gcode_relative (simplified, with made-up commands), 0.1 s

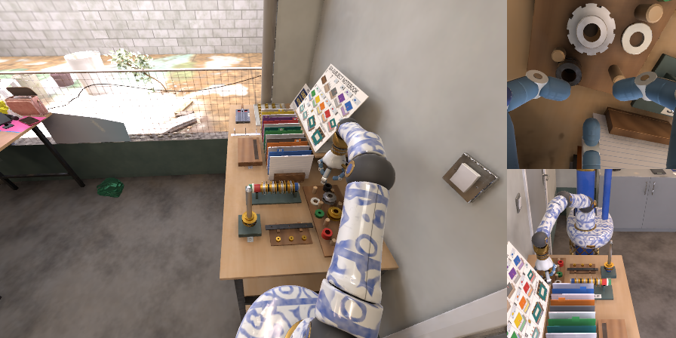R 633 -208 98, -2 6 -100, 18 98 5, 43, tips 0 -30 132, 26 15 132, -26 15 133. Base. Camera 23 147 734, 73 -4 -68, -5 -100 0

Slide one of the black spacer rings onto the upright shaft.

G91 G1 X1.7 Y-3.3 Z-11.4 A-0.5 B0.2 C-0.4 S43.4
